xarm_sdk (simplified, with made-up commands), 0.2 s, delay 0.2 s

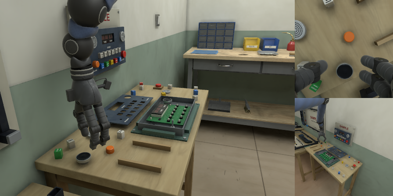R 633 -797 76, -1 2 -100, 28 96 1, 60, tips 0 -42 177, 15 41 179, -15 41 178. Base. Camera 1023 -328 404, -78 -53 -34, -55 83 -2
arm.set_servo_cartesian([632.7, -796.7, 76.1, 179.3, -0.9, 163.9])
arm.set_gripper_position(334)
arm.move_thumb(0.0, -41.7, 176.8)
arm.move_index(15.2, 40.5, 178.5)
arm.move_middle(-15.2, 40.6, 178.3)
base.move(0.0, 0.0, 0.0)

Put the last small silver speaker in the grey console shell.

arm.set_servo_cartesian([660.9, -796.8, 51.9, 179.2, -0.4, 163.9])
arm.set_gripper_position(336)
arm.move_thumb(0.0, -42.0, 176.8)
arm.move_index(15.2, 40.7, 178.5)
arm.move_middle(-15.2, 40.8, 178.3)
